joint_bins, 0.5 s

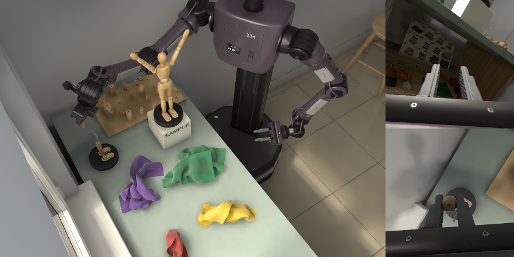R joints 68 18 -5 50 -29 -109 -81, 692 -417 1018, 11 -39 -91, -99 -10 -8, 18. L joints -22 39 -65 66 56 66 -109, 193 149 633, 64 -76 12, -72 -54 43, 30. Torso joints 654. Base. Camera 1274 391 2207, -51 -28 -82, -46 89 -2

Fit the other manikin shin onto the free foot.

146 109 116 99 144 115 140 24 128 128 128 128 128 128 128 69 128 128 128 128
